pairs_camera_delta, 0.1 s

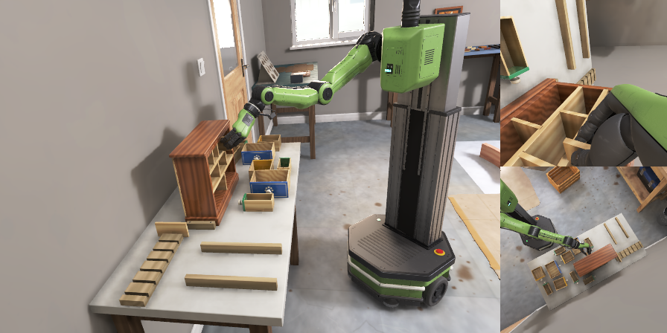R -79 -80 1236, -66 59 47, -9 56 -82, 2, tips 16 37 124, 20 54 126, 5 53 124, -13 50 122. Base. Camera 663, -11 -90 -42

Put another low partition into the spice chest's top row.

position x=+0 y=+0 z=+1 rotation rx=-0.2 ry=+0.0 rz=+0.2 grip=-2 thumb thumb_x=+2 thumb_y=+16 thumb_z=-7 index index_x=+0 index_y=-10 index_z=-4 middle middle_x=+0 middle_y=-2 middle_z=-1 ring ring_x=+0 ring_y=-3 ring_z=-1 | base forward=+0 left=+0 turn_left=+0.0
